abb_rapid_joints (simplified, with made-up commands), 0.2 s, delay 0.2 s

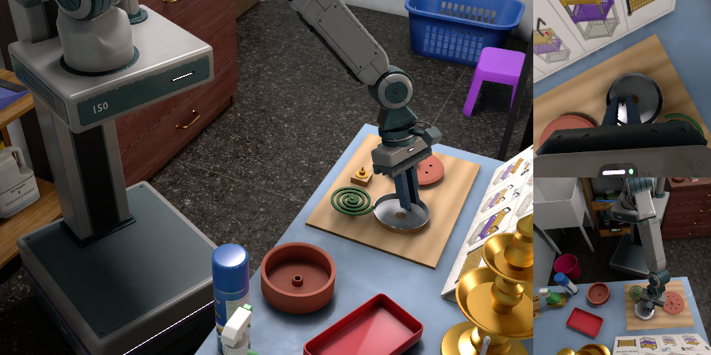R joints -21 64 11 73 139 -30 58, 693 289 736, 36 0 -93, 0 -100 0, 13. Torso joints 485. Camera 1251 -527 1539, -60 50 -62, 64 77 0
MoveAbsJ [-21.0,63.7,11.4,73.5,139.2,-29.6,58.2], v10, fine, tool0;
g_MoveTo 13.0;
Set_torso [484.7];

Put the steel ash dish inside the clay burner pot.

MoveAbsJ [-21.2,64.8,11.1,73.1,138.8,-28.9,58.7], v30, fine, tool0;
